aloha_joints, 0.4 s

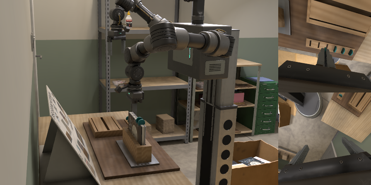R joints 137 32 -114 122 -72 34 -127, 431 -220 336, 0 0 -100, 82 57 0, 110. L joints 100 20 -117 111 -65 1 -7, 470 155 83, 0 0 -100, -10 -99 0, 4. Torso joints 779. Base. Camera 1042 1605 578, -37 -90 -24, -93 38 1
[1.753, 0.352, -2.039, 1.939, -1.133, 0.017, -0.121, 0.04, 2.386, 0.550, -1.982, 2.126, -1.248, 0.601, -2.220, 1.00, 0.779, 0.000, 0.000, 0.000]

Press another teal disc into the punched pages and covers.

[1.915, 0.515, -2.055, 1.894, -1.186, 0.186, -0.331, 0.00, 2.386, 0.552, -1.982, 2.129, -1.248, 0.599, -2.219, 1.00, 0.780, 0.000, 0.000, 0.000]
